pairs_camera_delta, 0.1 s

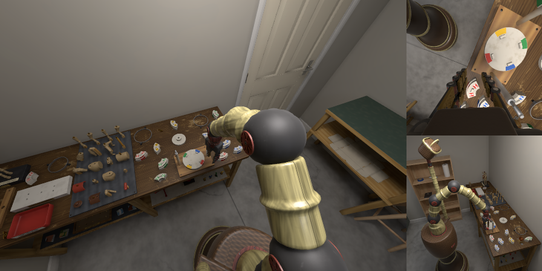R 57 134 909, -1 59 80, -73 -55 40, 39. Base. Head 23 53. Camera 1761, 0 -60 -80

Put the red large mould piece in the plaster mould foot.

position x=+49 y=-20 z=+22 rotation rx=-0.1 ry=+9.2 rz=+11.5 grip=+22 | base forward=+0 left=+0 turn_left=+0.0
